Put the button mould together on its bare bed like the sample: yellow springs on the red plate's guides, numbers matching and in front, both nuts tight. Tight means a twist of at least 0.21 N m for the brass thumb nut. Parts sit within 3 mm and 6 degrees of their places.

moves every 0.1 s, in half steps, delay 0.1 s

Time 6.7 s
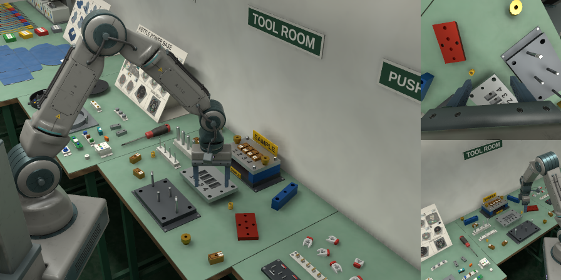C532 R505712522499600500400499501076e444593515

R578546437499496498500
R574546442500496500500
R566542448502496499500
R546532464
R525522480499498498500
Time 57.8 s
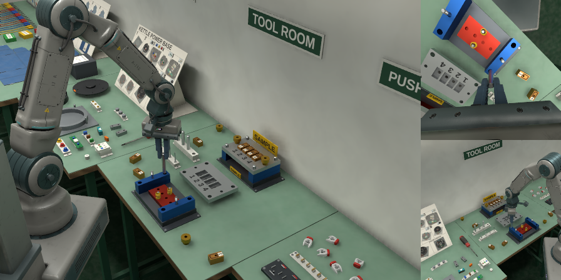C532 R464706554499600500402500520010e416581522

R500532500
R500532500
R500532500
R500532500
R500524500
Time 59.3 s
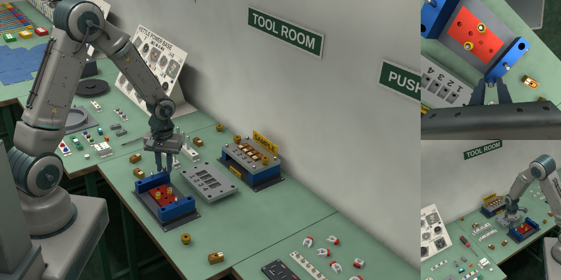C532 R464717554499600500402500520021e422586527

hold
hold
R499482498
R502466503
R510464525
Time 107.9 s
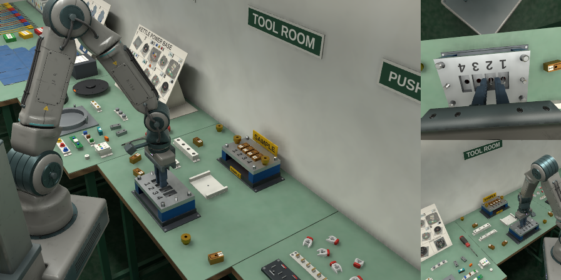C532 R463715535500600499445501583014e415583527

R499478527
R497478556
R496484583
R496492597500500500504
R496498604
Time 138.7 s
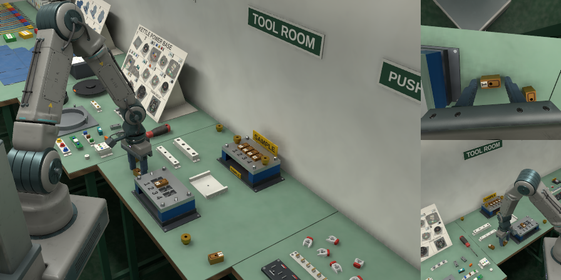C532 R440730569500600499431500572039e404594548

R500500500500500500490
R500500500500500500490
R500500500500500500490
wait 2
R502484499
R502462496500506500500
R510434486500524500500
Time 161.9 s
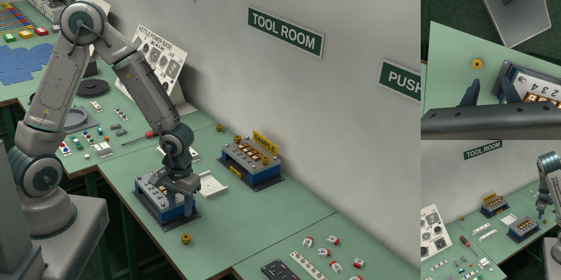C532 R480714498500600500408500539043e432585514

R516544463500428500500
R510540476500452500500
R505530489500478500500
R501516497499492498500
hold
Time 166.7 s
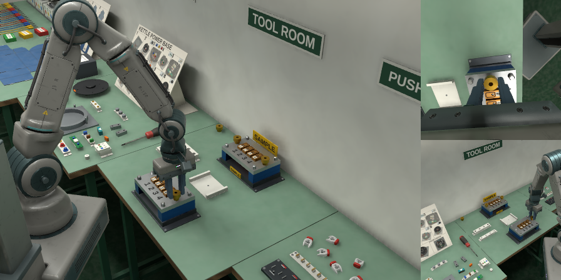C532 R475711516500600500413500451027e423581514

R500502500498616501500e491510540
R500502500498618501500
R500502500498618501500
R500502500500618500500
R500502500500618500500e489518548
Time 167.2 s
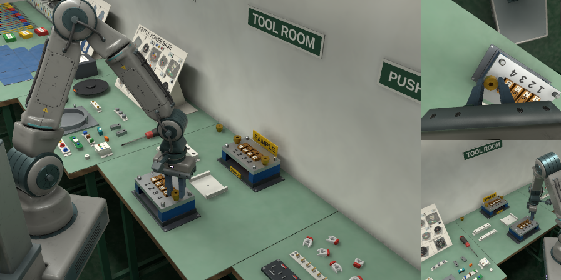C532 R475711516499600499415500553027e421584524

R500502500500618500500
R500502500500618500500
R500502500500618500500
R500504500498618501500e489530556
R500504500500618500500
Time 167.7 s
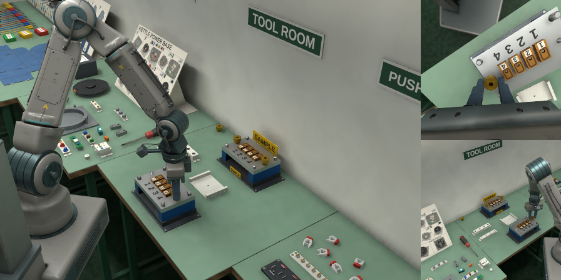C532 R475711516499600500509500600027e418590537

R500504500500616500500e490538560
R500504500498616501500
R500504500498618501500
R500504500500618500500
R500504500498618501500e492550556
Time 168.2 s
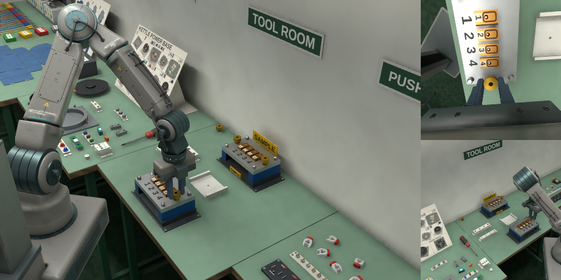C532 R475711516499600500592501538027e415599551

R502504499498618501500
R502504499497618499500
R502504499499618498500e494552545
R502504499500618500500
R502504499500610500500e499550537
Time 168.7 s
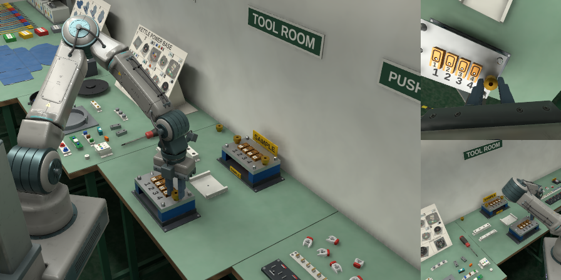C532 R475711517500600500576500435027e413612563

R502504499499568498500
R502504499497524499500
hold
hold
R502504499500500500510
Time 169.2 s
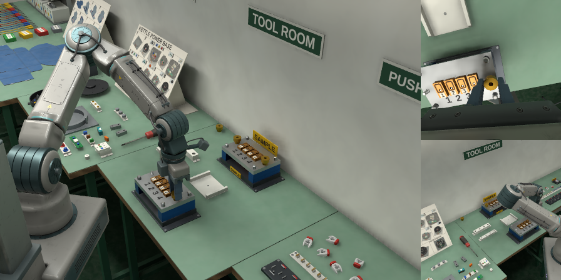C532 R475711517500600500544500410027e412616566

R502504499500500500508
hold
hold
R500500500500492500500
R500500500500450500500
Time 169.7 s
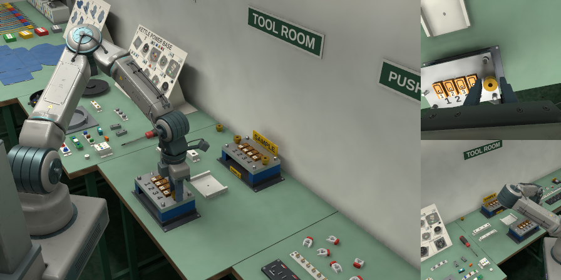C532 R475712516500600500544500410035e413616566

R500500500500406500500
R499498498500384500500e501454466
R500498500500380500500
R498500501500380500500
R500500500500380500500e506454455
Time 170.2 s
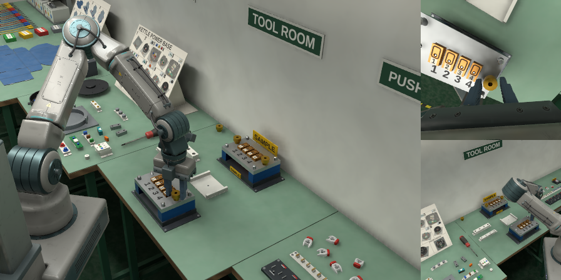C532 R475712516499600500598500480035e414604556

R500498500500380500500
R501498502500380500500
R500498500500380500500e511460449
R500500500500380500500
R500500500500380500500
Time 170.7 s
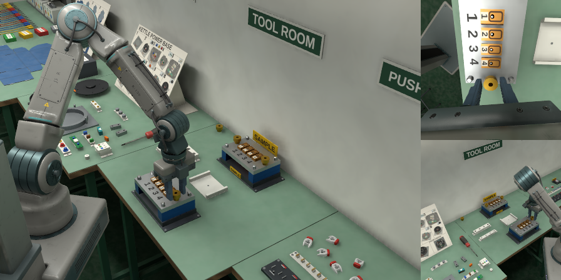C532 R475711516500600499560501580035e417593542

R500500500500382500500
R500498500500382500500e511474449
R500498500500380500500
R500500500501380502500
R500500500501380502500
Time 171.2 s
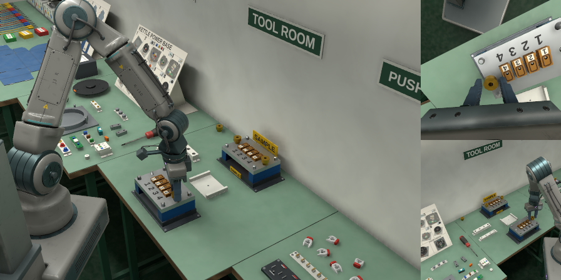C532 R475711516500600500454500589035e420585528

R500498500500380500500e507486461
R498498501500382500500
R498500501500382500500
R502500499500380500500
R500500500500380500500
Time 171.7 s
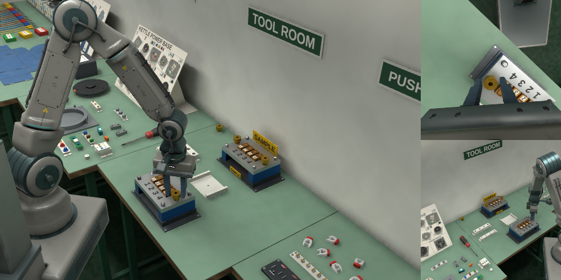C532 R475711517499600499400499497035e423582517

R500500500502380499500
R500500500502382499500e508496473
R499500498500390500465
R498500501500430500500
R500500500500474500500
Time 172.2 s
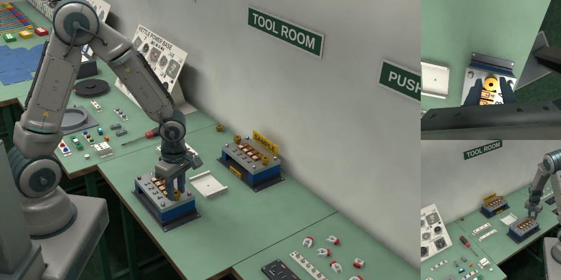C532 R475712516500600499453499412027e425581510

hold
R500500500500508500500
R500500500500550500500
R500500500500596500500
R500500500500616500500
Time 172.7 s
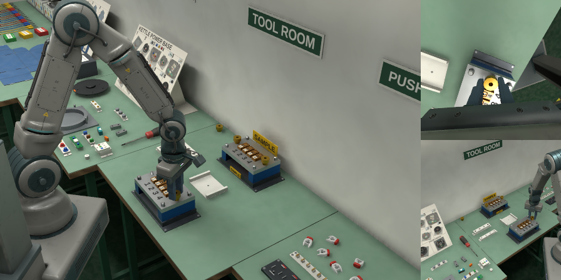C532 R475712516500600500436499423027e424581512

R500500500500620500500
R500500500500620500500e490508538
R500500500500620500500
R500500500500620500500
R500500500500620500500
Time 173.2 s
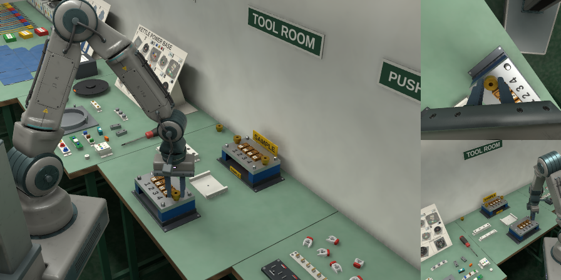C532 R475712516500600500403500524027e422583521

R500500500500620500500e488516547
R500500500500620500500
R500500500498620501500
R500500500500620500500
R500500500500618500500e486528553
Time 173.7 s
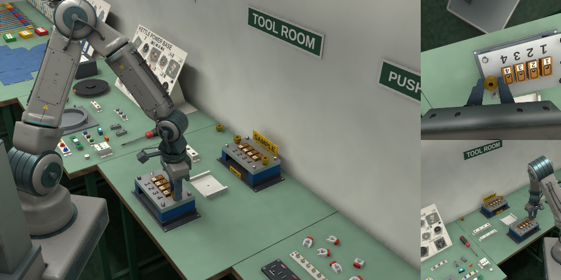C532 R475711516500600499480501598027e418588534

R500500500500618500500
R500500500500620500500
R500500500500620500500
R500500500500620500500e488544561
R500500500500620500500
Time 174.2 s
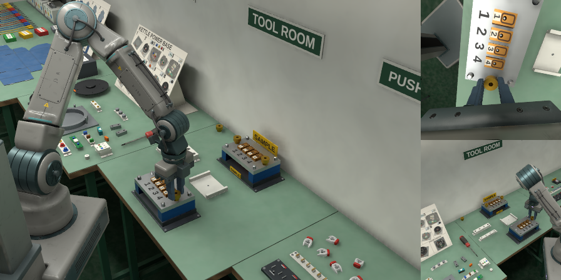C532 R475711516500600500579500561027e415598549

R500500500498620501500
R500500500498620501500
R500500500497620499500e491552550
R500500500498618501500
R500500500500618500500e495552542
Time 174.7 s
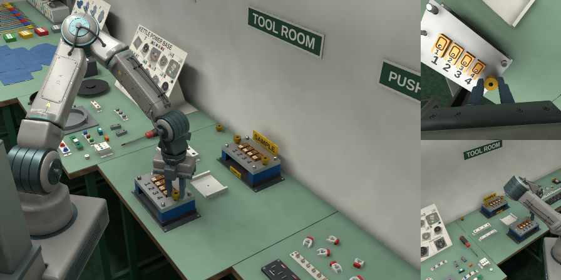C532 R475711517499600499589500455027e413610562

R500500500499612498500
R500500500500572500500
R500500500500526500500
hold
hold
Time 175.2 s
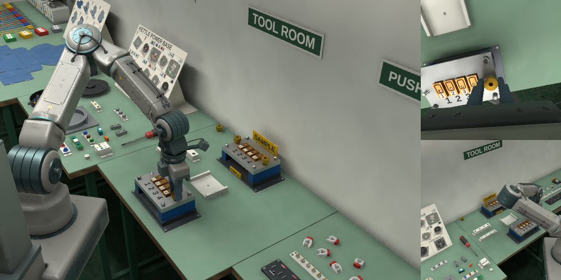C532 R475711517499600500543500410027e413617567

R500500500500500500510
R500500500500500500508
hold
hold
R500500500500490500500
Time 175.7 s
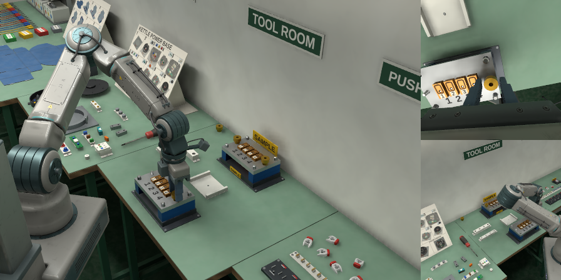C532 R475711517499600500543500410035e413617566

R500500500500450500500
R500500500500406500500e500464476
R499500498500384500500
R500500500500380500500
R500498500500380500500e505452458
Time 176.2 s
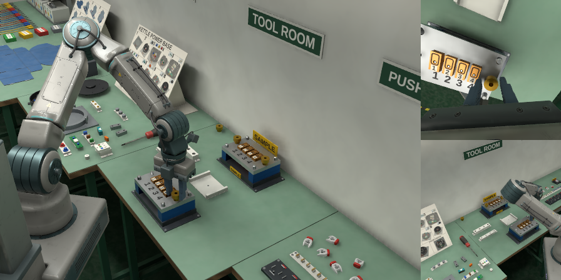C532 R475712517500600499595500470035e413607559

R500498500500380500500
R500500500500380500500
R500500500500380500500e509458450
R500500500500380500500
R500500500500380500500
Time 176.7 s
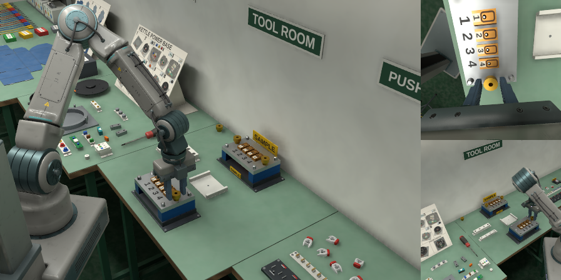C532 R475712517500600499568501573035e416595546

R499498498500382500500
R500498500500382500500e511470449
R500500500500380500500
R500500500500380500500
R500498500500380500500
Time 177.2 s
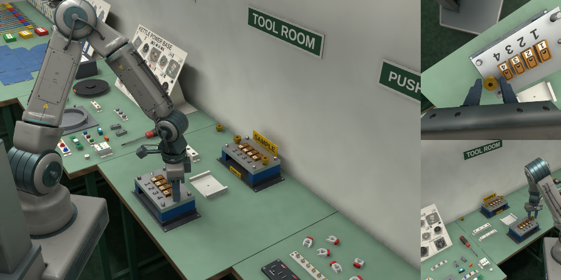C532 R475712516500600500464500593035e419586531

R500500500500380500500
R500500500498380501500e511490463
R500500500498382501500
R500500500500382500500
R500500500501380502500
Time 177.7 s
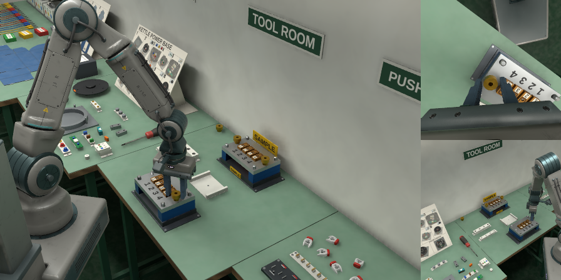C532 R475712517500600499400500508035e423583519

R500498500501380502500
R500500500500380500500e507494471
R500500500502382499500
R500500500502390499465
R500500500500430500500
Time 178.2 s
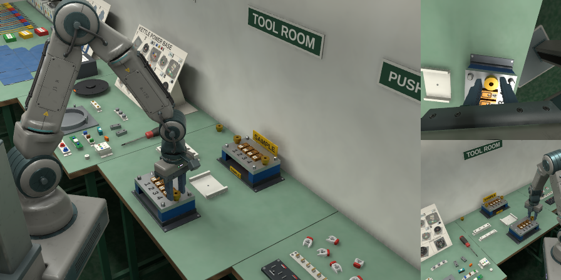C532 R475712516499600500447499415025e425581510

R501500502500474500500
hold
R500500500500510500500
R500500500500552500500
R500500500500596500500e490504528
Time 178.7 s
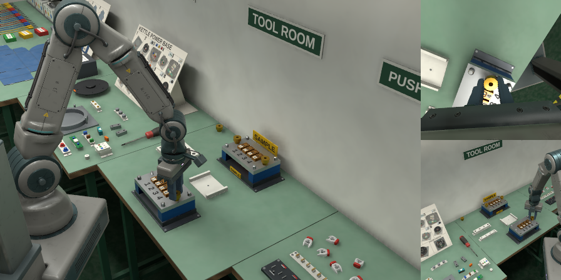C532 R475712516499600500444499417025e425581511

R500500500500616500500
R500500500500618500500
R500500500500620500500
R500500500500620500500
R500500500500620500500e489510544
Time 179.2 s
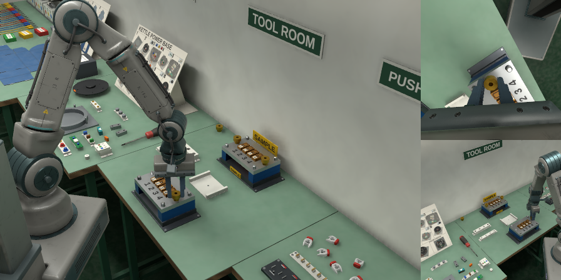C532 R475712516500600500401500513025e422583519

R500500500498620501500
R500500500498620501500
R500500500500620500500
R500500500500620500500
R500500500498618501500e487526555
